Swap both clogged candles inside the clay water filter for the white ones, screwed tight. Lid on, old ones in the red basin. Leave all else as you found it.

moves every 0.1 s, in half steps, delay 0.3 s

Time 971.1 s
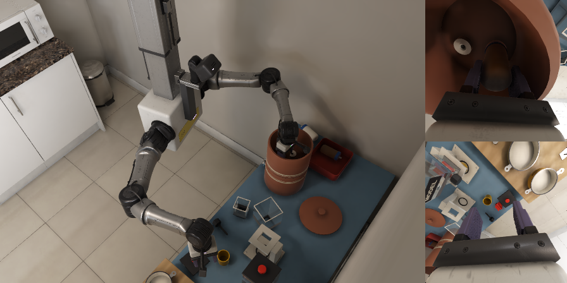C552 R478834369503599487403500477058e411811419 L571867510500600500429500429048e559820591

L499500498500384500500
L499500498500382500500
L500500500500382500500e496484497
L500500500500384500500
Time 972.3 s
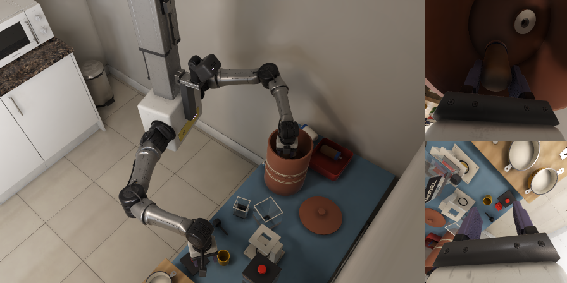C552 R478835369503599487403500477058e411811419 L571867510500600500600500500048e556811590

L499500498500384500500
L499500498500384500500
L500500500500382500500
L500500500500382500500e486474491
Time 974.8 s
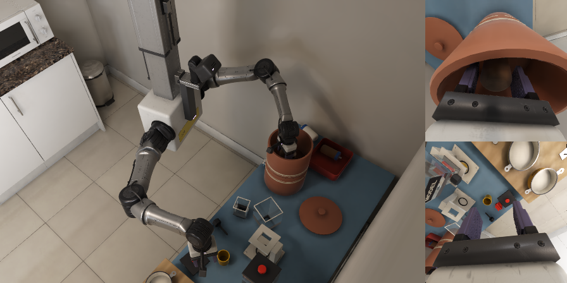C552 R478834369503599487403500477058e411811419 L571867510500600500474500597058e552802587

L500502500500616500500
L500500500500616500500
L500500500500618500500e505514502
L500500500498618501500
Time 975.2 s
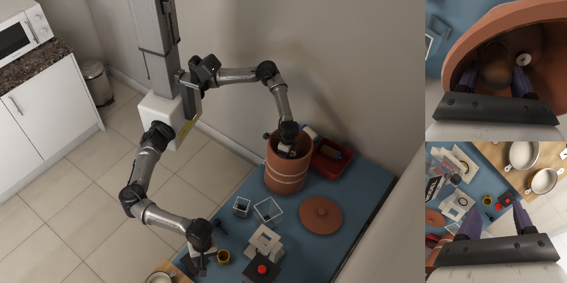C552 R478834369503599486403500477058e411811419 L571867510500600500559500581058e555807589

L500500500500616500500
L500500500500616500500
L500500500500618500500
L500502500500618500500
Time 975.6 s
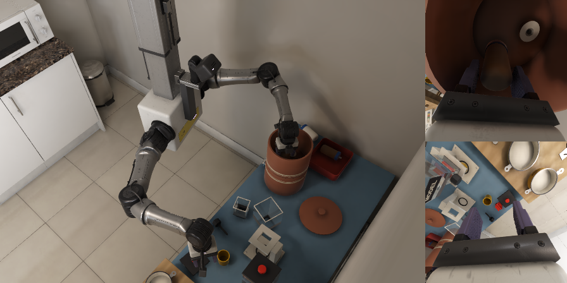C552 R478834369503599486403500477058e411811419 L571867510500600500600500505058e556810590

L500500500500616500500e503510501
L500500500500616500500
L500500500500618500500
L500500500500618500500
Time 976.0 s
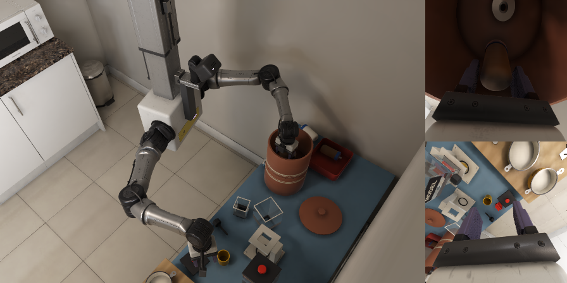C552 R478834369503599486403500477058e411811419 L571867510500600500567500426058e557815590

L500500500500616500500
L500500500500616500500e502508499
L500500500500610500460
L500500500500568500460
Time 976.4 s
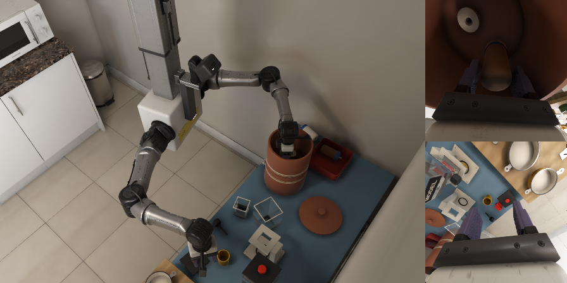C552 R478834369503599487403500477058e411811419 L571867510500600500485500401058e558818591

L500502500500524500460
hold
L500500500500500500460
L499500498500500500490
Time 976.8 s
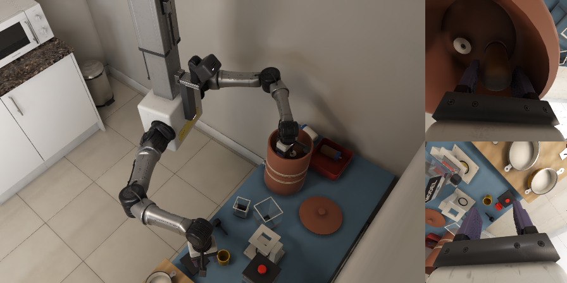C552 R478834369503599487403500477058e411811419 L571867510500600500429500429057e559820591

L499500498500492500490
L500500500500450500490
L500500500500406500500
L500500500500386500500e496482497
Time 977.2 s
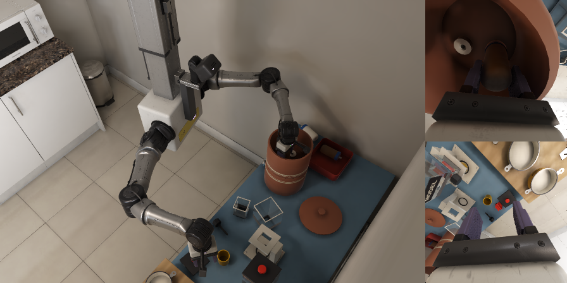C552 R478834369503599487403500477058e411811419 L571867510500600500429500429049e559820591

L499500498500384500500
L499500498500384500500
L500500500500384500500
L500500500500382500500
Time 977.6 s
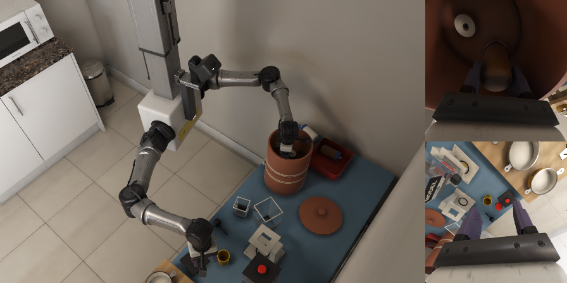C552 R478834369503599486403500477058e411811419 L571867510500600500491500400049e558818591

L500500500500382500500
L499500498500382500500e494480497
L499500498500382500500
L500500500500382500500
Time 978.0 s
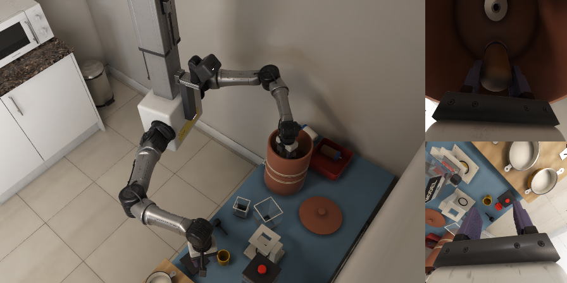C552 R478834369503599486403500477058e411811419 L571867510500600500571500430049e558815590

L500500500500384500500
L500500500500384500500e493480495
L499500498500382500500
L499500498500382500500
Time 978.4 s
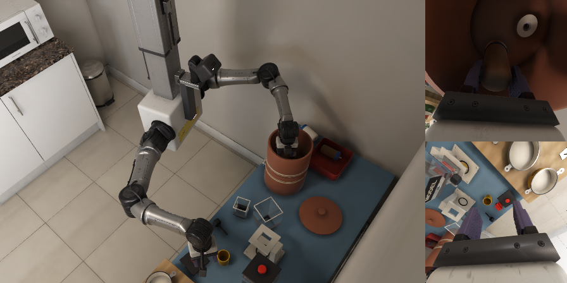C552 R478834369503599486403500477058e411811419 L571867510500600500599500512049e556811590

L499500498500384500500
L500500500500384500500
L500500500500382500500e487472493
L499500498500382500500
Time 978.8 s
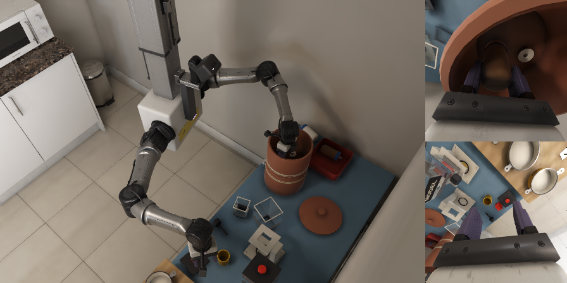C552 R478834369503599487403500477058e411811419 L571867510500600500554500584049e555807589

L499500498500382500500
L499500498500384500500
L500498500500392500500
L500494500500432500500
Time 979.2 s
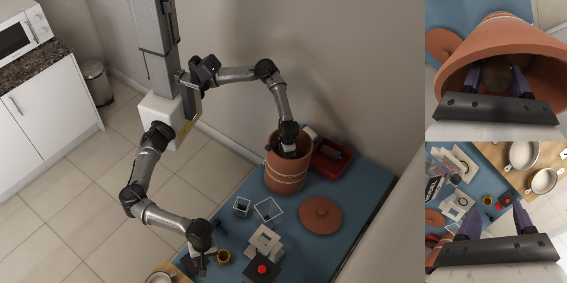C552 R478834369503599487403500477058e411811419 L571867510499600500468500595049e552802587

L500488500500476500500
hold
hold
L500498500
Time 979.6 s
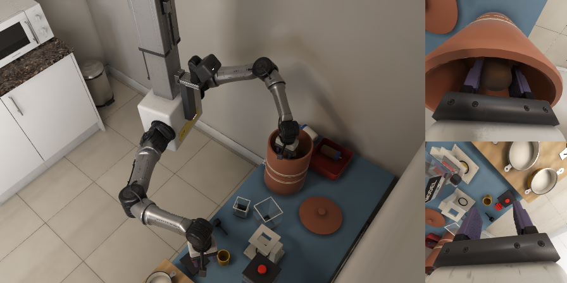C552 R478834369503599487403500477058e411811419 L571866510500600500418500558049e550798586

hold
L500494500
L500472500
L500444500
L502418499
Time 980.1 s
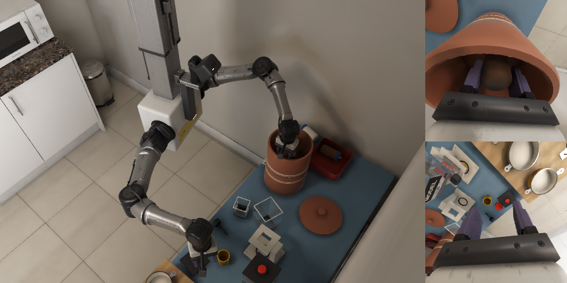C552 R478834369503599486403500477058e411811419 L571865510500600500418500558049e550798586

L502402499
L500396500
L501394502
L509396504499502498500
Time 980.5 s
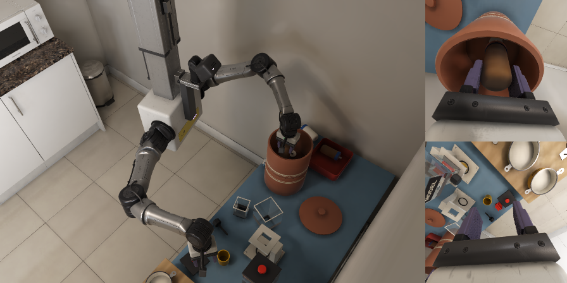C552 R478834369503599486403500477058e411811419 L571851510500600500418500558049e548793587

L525404509499508498500
L560438527498520496500
L593474543496532493500
L611498552495536491500
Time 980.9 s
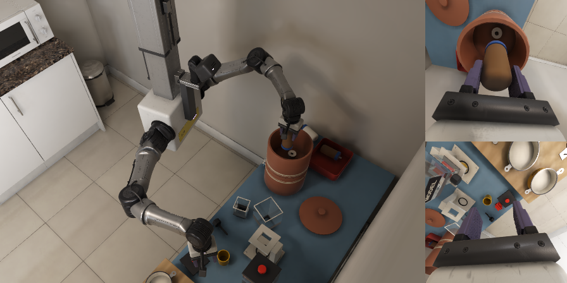C552 R478834369503599486403500477058e411811419 L572828511500600499419501559049e543785587

L614502553495536491500
L614504553497538490500
L613508551497538490500
L610522550495542487500
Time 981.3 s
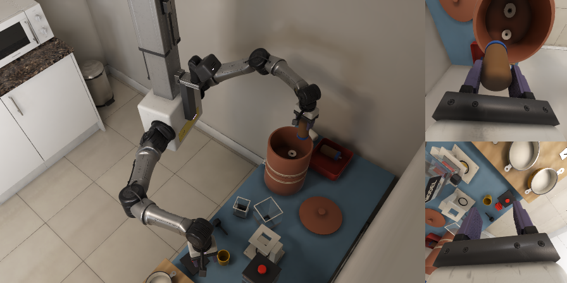C552 R478834369503599487403500477058e411811419 L593823520504600496435506576049e546788589

L606540546495546482500
L594564541496548480500
L578586531496550475500
L556604520495550473500
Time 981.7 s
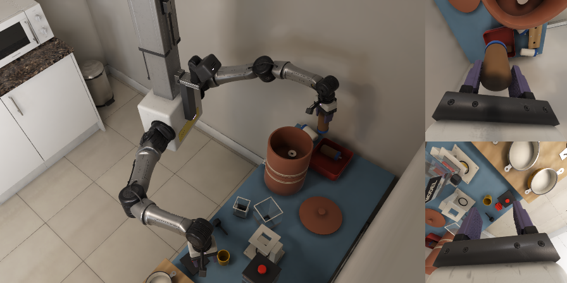C552 R478834369503599486403500477058e411811419 L617826531510599490462513592049e550798587

L538616512494550472500e530536582
L528622506496548471500e524540571
L522622502497544470500
L519622501499542469500
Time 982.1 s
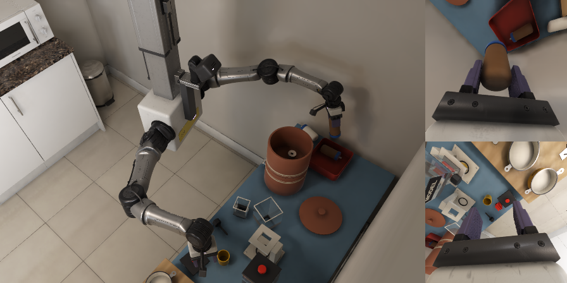C552 R478834369503599487403500477058e411811419 L632846537523596481501519598049e557808594

L519620501499542469500
L519620501501542468500
L517616502503538467500
L512596501503532471500
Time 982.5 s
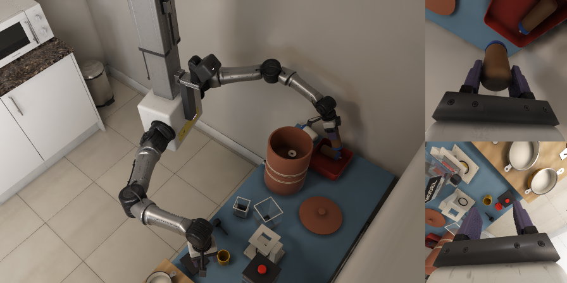C552 R478834369503599487403500477058e411811419 L637872538536589471537515592049e561819607

L509570500502524478500
L504536500501512488500
L502512499
hold
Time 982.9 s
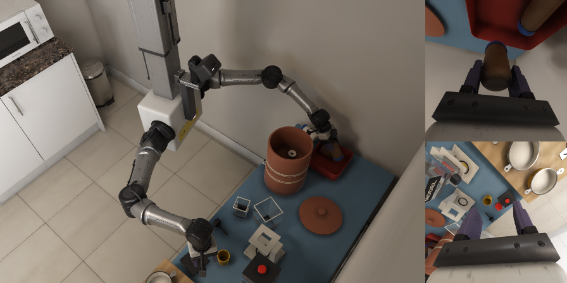C552 R478834369503599487403500477058e411811419 L641895539546580462562502579049e563833611

hold
hold
hold
L500518500500500500506
L500538500
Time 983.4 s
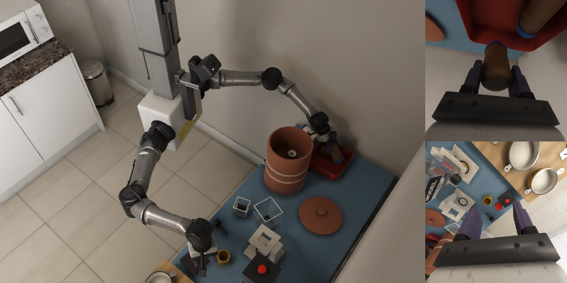C552 R478834369503599486403500477058e411811419 L641898539547579461564500577049e563836611

L499554498
L499554498
L500548500
L502536499
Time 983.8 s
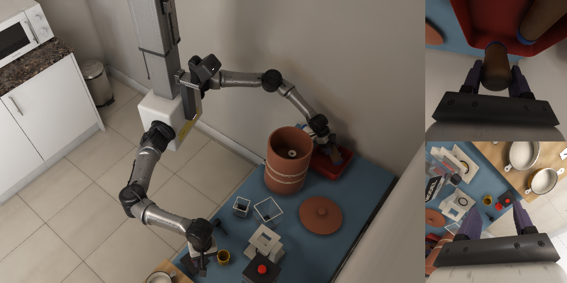C552 R478834369503599486403500477058e411811419 L641903539547579461564500577049e563838610

L502528499
L498522501
L491516509501500502500
L484514517506500506500
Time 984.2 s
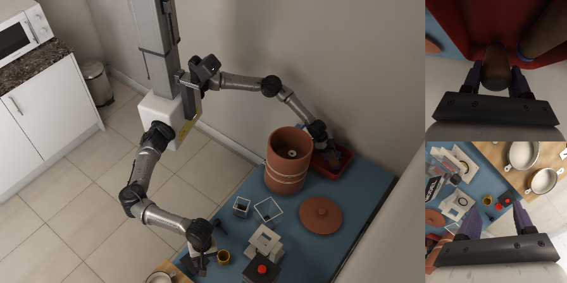C552 R478834369503599486403500477058e411811419 L641912539547579461564500577049e562846607

L483512518506500508500e501486511
L482516517506500508506
L482518514508500507500
L482520514508500507500
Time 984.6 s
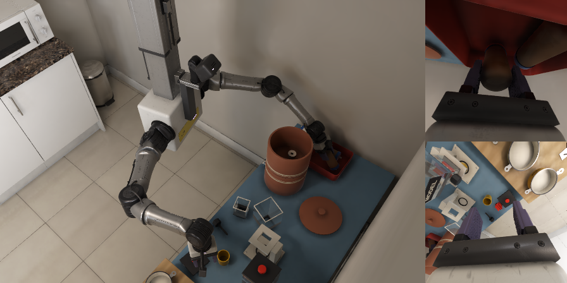C552 R478834369503599486403500477058e411811419 L639917541545581462564500577049e562847608

L484520513506500508500
L486522512506500508500
L488524511506500508500
L487524509506500508500
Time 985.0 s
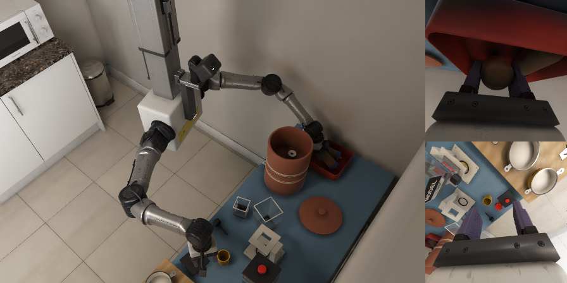C552 R478834369503599487403500477058e411811419 L635920544540585466564500577049e563845610

L489524508506500508500
L492524506506500508510
L496516505503500505509
L498504501501500502500
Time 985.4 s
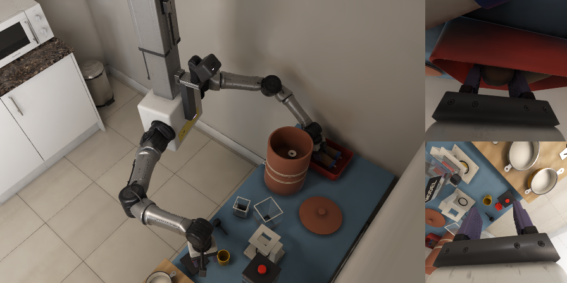C552 R478834369503599487403500477058e411811419 L632925546536588470564500577049e562847610

hold
hold
hold
hold
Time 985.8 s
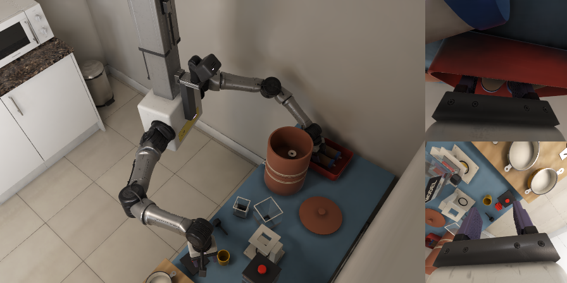C552 R478834369503599486403500477058e411811419 L631928547532591473564500577059e562849609

hold
L502478499
L500452500500500500503
L503426501
L502416508503500501500
L500422534509506509500
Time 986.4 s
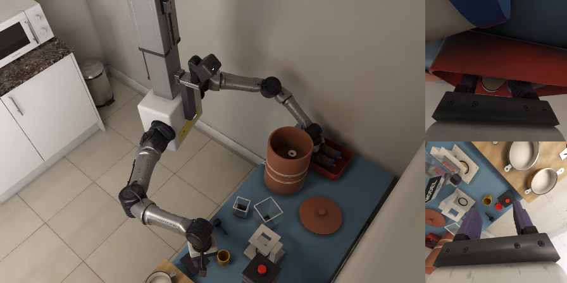C552 R478834369503599486403500477058e411811419 L631927547532591473564500576058e562848609

L497446567517512516500
L495484593525516521500
L495516609528520523500
L496530611527520526500
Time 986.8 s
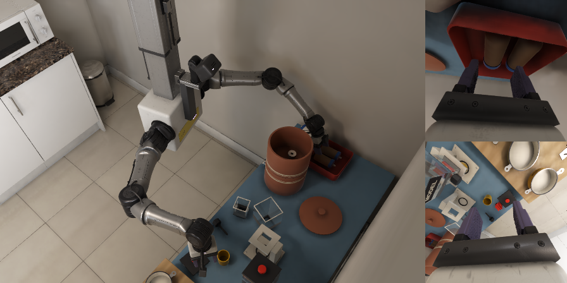C552 R478834369503599486403500477058e411811419 L631910550530592475566499575061e563837615

L494530605526518527500
L496524586521516523500
L498516560515512515500
L498508530508506507500
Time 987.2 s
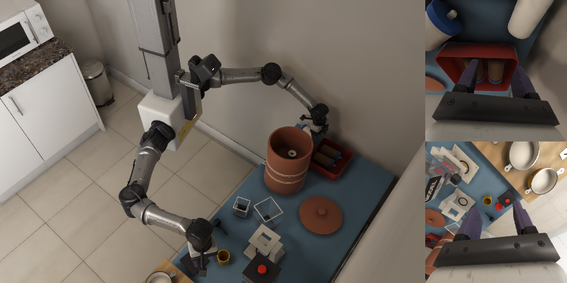C552 R478834369503599487403500477058e411811419 L630911573511599491576498565061e563838622

L500502509504502503500
hold
hold
L499522498500500500503
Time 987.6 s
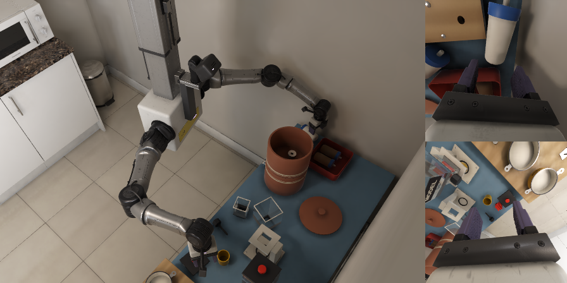C552 R478834369503599487403500477058e411811419 L629914587498600502582500558061e563841623

L499546498
L496562497
L498564496
L500558500
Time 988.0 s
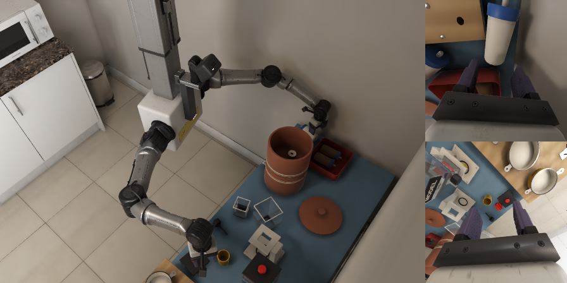C552 R478834369503599487403500477058e411811419 L630916587498600502582500558061e563842622

L499544503
L501524502
L501508502
hold
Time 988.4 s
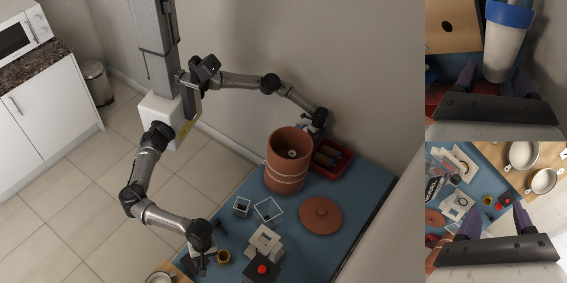C552 R478834369503599486403500477058e411811419 L629929586498600502582501558064e562852617

L500498500500500500460
L500500500500500500460
L500500500500498500460
hold
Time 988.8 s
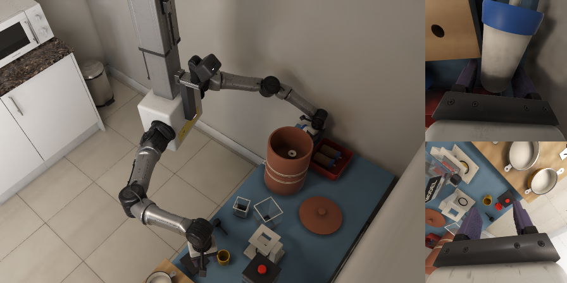C552 R478834369503599486403500477058e411811419 L629933587498600502582500558064e561854615

L499500498500500500460
L500500500500502500460
L500500500500500500490
L500500500500500500490
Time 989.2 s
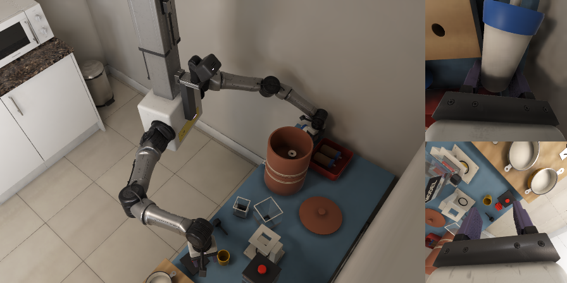C552 R478834369503599486403500477058e411811419 L629933586498600502581500558049e561854615

L500500500500500500490
hold
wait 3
R519496531504496498504 L499474498
R539494565508494494500 L498446496e504450525
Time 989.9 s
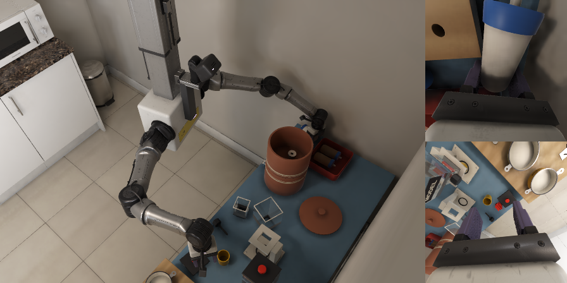C552 R478834369503599486403500477058e411811419 L629933586498600502581500558048e561854616

R558492592511492492500 L497418495498504501500
R567490605513490491500 L494402492497510504500
R568488611514488488500e517486502 L488390486492518506500
R568488611514488488500 L483384480490530510500
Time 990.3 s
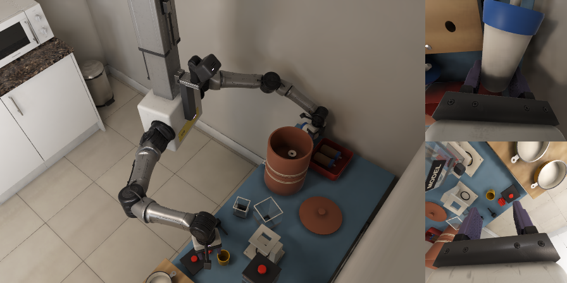C552 R483834378506599490403504474062e411811419 L629925586498600502582500558048e562849618

R569488613514488488500 L480380475484540513500
R569490613514490488500 L479376473480546513500
R569488613514490488500e535482506 L479374473477548512500
R569488613513488486500e539478509 L476376472476546510500
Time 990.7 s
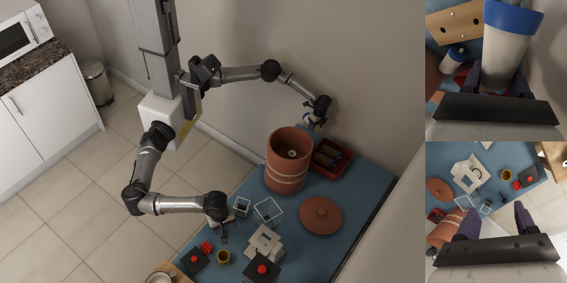C552 R498831402515599501407514466062e414808420 L625901582493600497590508542048e562835626

R571486612513488486500e544480511 L475376470473546510500
R570488610513488486500e551484511 L473378467472548508500
R571488612513490486500e552484513 L467380459472546506500
R569488613513490486500e556484516 L459388449471544504500
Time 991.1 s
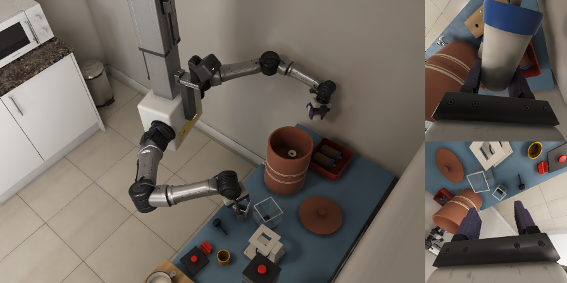C552 R513829427523597512412526461062e422805421 L620874576481597484598520506048e561825629

R569486613512488484500e558484519 L451400438470542503500
R569486613512488484500e564486523 L441414427471540502500
R570488610512490484500e566488526 L433428416472538499500
R570486610512490484500e568488530 L429442409472534499500
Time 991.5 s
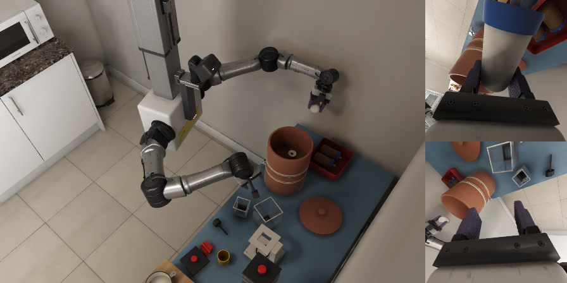C552 R528826452531592523418538457062e434801424 L612848566470591471592520467048e560816627

R570486610512490484500e570490533 L425454406475528500500
R570486610511492483500e570490538 L427464410477524499500
R570486610511492483500e571490544 L442474424479520500500
R569486613511490483500 L458482446486514499500
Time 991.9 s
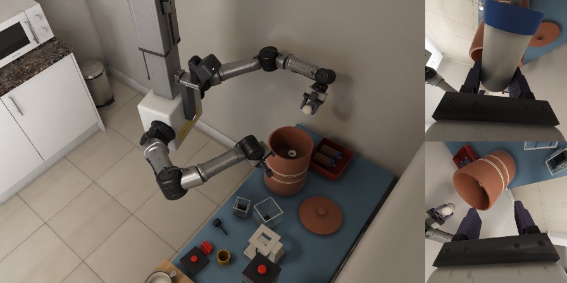C552 R543823476539586533427550454062e449798430 L597833548461584462579510440048e560812623

R571486612510490481500 L479490473493506499500
R574488610510490481500 L495496491
R579490605511490478500e573508561
R580490596512490476500e568514559 L501500502500500500500
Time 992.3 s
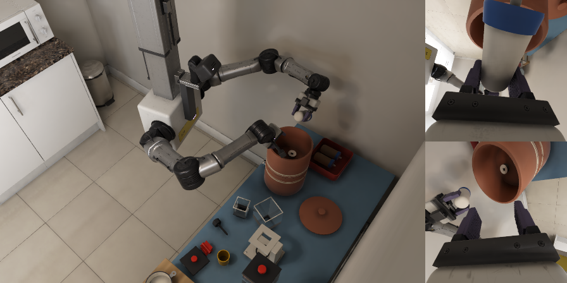C552 R558820500546578543437562454062e465796439 L585828533456579457570500429048e560811618

R568492573511492478500e555520548
R551496550509494484500
R529498525
hold
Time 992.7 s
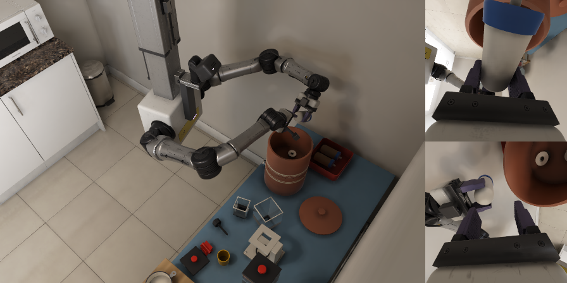C552 R574818522553566553451575455062e481798452 L585828533456579457570500429048e560812617

R502498499499500498500
hold
R503502501
R511512508
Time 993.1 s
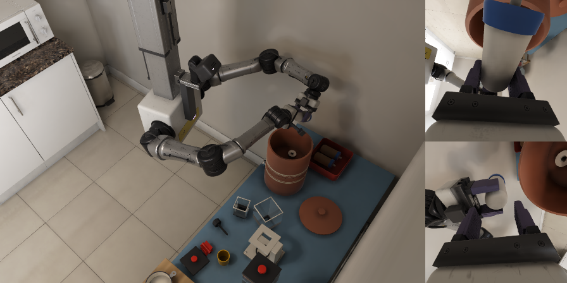C552 R580818527555562556456579457062e486801457 L585828533456579457570500429048e560812617

R521524518
R527530526
R531534529
R527530524 L500498500
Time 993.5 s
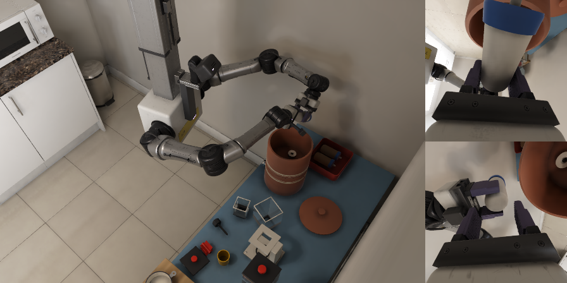C552 R581820528556562555456579456062e487802458 L585828533456579457570500429048e560812617

R520524521
R511512512
hold
hold
